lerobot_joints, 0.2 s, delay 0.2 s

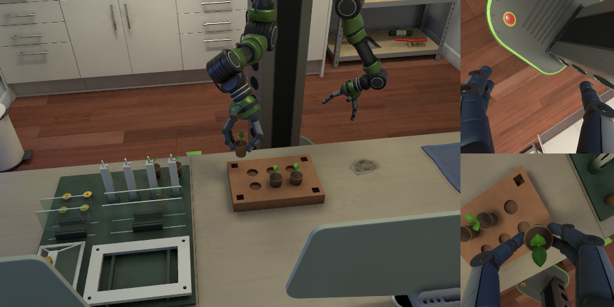R joints 53 1 104 40 -90 88, 403 -530 882, 16 -21 -96, -78 -62 1, 30, tips 0 -24 145, 12 23 146, -12 23 146. L joints 34 -10 45 0 -95 0, 78 217 561, -28 -19 -94, -77 -53 34, 126, tips 0 75 145, 12 -74 147, -12 -74 147. Torso joints 682. Base. Camera 1222 -1052 1640, -67 40 -63, 53 85 -3
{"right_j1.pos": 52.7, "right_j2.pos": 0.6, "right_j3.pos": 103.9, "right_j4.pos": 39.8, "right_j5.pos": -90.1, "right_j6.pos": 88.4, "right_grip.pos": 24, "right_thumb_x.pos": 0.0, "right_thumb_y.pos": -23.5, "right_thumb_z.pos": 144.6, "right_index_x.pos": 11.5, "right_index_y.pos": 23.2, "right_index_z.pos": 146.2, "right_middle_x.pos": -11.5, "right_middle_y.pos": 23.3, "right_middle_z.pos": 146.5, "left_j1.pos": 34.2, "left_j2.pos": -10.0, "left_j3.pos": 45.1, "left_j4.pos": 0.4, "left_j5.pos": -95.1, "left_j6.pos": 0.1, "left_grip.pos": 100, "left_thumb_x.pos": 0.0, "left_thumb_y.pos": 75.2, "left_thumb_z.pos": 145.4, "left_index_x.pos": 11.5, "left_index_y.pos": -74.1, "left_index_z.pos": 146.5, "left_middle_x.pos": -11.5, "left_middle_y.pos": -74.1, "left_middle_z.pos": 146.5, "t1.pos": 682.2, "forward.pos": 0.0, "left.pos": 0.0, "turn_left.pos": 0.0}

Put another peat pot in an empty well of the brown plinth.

{"right_j1.pos": 40.3, "right_j2.pos": 0.4, "right_j3.pos": 102.3, "right_j4.pos": 41.8, "right_j5.pos": -93.2, "right_j6.pos": 82.8, "right_grip.pos": 12, "right_thumb_x.pos": 0.0, "right_thumb_y.pos": -16.9, "right_thumb_z.pos": 142.6, "right_index_x.pos": 11.5, "right_index_y.pos": 18.1, "right_index_z.pos": 144.9, "right_middle_x.pos": -11.5, "right_middle_y.pos": 17.5, "right_middle_z.pos": 145.1, "left_j1.pos": 34.2, "left_j2.pos": -10.0, "left_j3.pos": 45.1, "left_j4.pos": 0.4, "left_j5.pos": -95.1, "left_j6.pos": 0.1, "left_grip.pos": 100, "left_thumb_x.pos": 0.0, "left_thumb_y.pos": 75.2, "left_thumb_z.pos": 145.4, "left_index_x.pos": 11.5, "left_index_y.pos": -74.1, "left_index_z.pos": 146.5, "left_middle_x.pos": -11.5, "left_middle_y.pos": -74.1, "left_middle_z.pos": 146.5, "t1.pos": 682.2, "forward.pos": 0.0, "left.pos": 0.1, "turn_left.pos": 0.0}
